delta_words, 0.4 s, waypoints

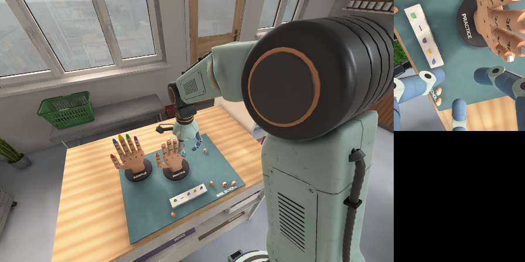R -41 483 414, -1 100 -1, 35 1 94, 39, tips 0 -28 147, 24 13 146, -24 14 147. Base. Camera 712, 0 68 73, 100 0 0

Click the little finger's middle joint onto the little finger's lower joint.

R right 40 down 50 near 15 cw 41 open 1i501500500m500500500
